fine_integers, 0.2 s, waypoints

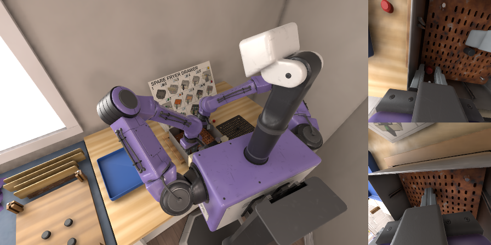R 422 19 37, -7 42 -90, 16 -89 -43, 0. L 320 76 41, 0 0 -100, 18 -98 0, 28. Base. Camera -137 299 796, 64 -26 -72, -39 -92 -1
42174,1944,3656,-26888,-2357,454,0,32013,7603,4059,-31271,-2796,-23,2798,0,0,0

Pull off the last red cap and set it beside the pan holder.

42189,1863,2815,-26975,-2360,527,0,32123,7615,3850,-31306,-2807,-5,2798,-2,0,-3
